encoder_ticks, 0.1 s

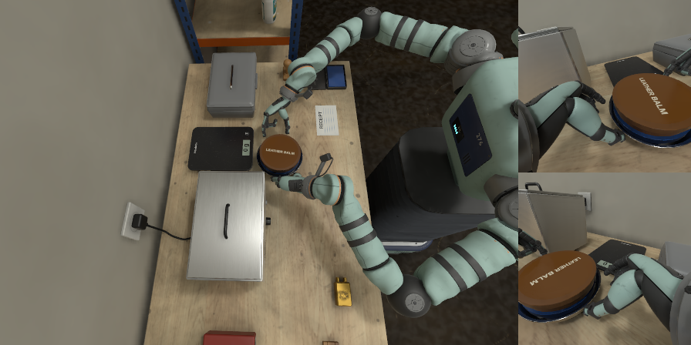R joints 76 56 -64 87 -100 37 -142, 628 -87 56, -8 67 -74, 99 15 3, 43, tips 13 2 104, 12 78 105, 6 37 62. L joints 66 48 -48 104 63 -73 109, 602 71 57, 14 -55 -83, -98 -18 -4, 40, tips 12 -3 105, 12 -76 105, 5 -37 62. Torso joints 208. Camera 635 378 832, 5 -38 -92, -100 -2 -5
2917,2690,1315,3036,912,2474,432,43,13,2,104,12,78,105,6,37,62,2799,2599,1504,3235,2763,1214,3291,40,12,-3,105,12,-76,105,5,-37,62,208

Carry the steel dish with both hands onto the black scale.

2929,2708,1279,3087,752,2456,587,44,13,1,104,12,78,105,6,37,62,2801,2586,1478,3262,2678,1141,3342,40,13,-3,104,12,-76,106,5,-37,62,208
